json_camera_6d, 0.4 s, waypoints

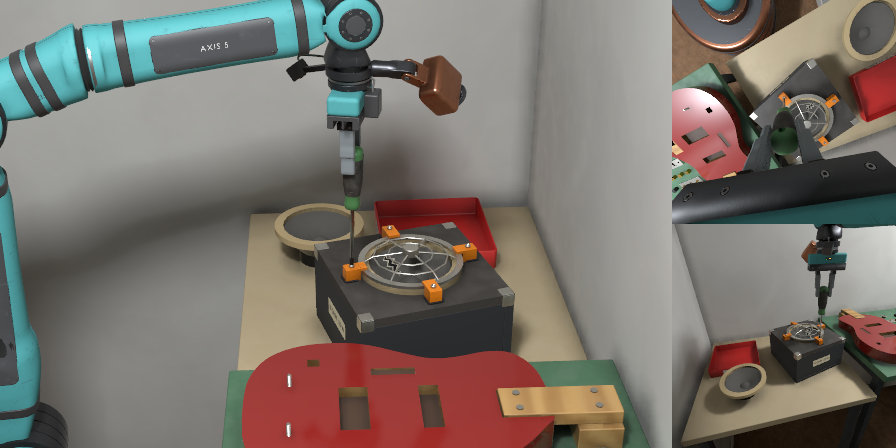R 22 -95 1682, 2 89 46, 20 -46 87, 31. Base. Camera 1814, -2 -88 -47
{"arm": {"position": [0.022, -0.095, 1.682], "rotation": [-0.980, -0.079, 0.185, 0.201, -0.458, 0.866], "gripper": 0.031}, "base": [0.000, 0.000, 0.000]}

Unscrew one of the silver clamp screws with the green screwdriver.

{"arm": {"position": [0.020, -0.093, 1.680], "rotation": [-0.979, -0.081, 0.185, 0.201, -0.463, 0.863], "gripper": 0.000}, "base": [0.000, 0.000, 0.000]}
